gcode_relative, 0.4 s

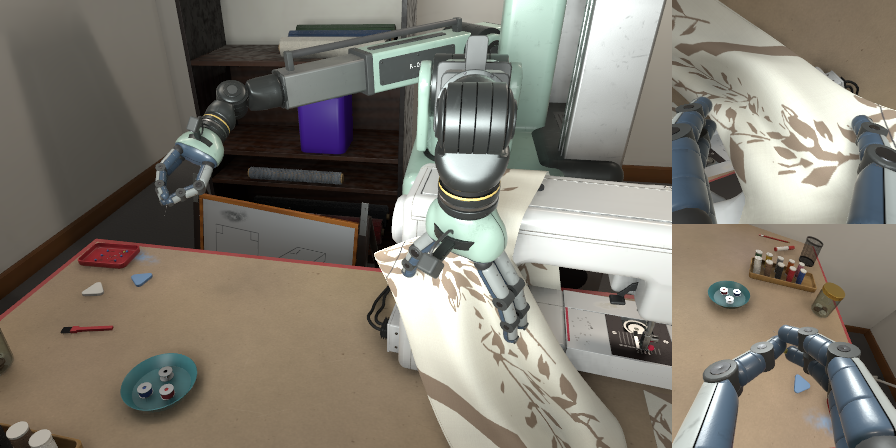R 553 403 188, 19 86 -47, 94 -2 33, 0, tips 0 -6 145, 12 3 146, -12 8 147. L 42 600 193, -2 -22 -97, 87 -48 9, 126, tips 0 75 145, 12 -74 147, -12 -74 147. Camera 60 1096 573, 23 -84 -50, -97 -24 -4

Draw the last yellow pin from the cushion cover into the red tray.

T1 G91 G1 X70.4 Y-25.1 Z-34.1 A-2.0 B0.6 C-15.1 S0.2
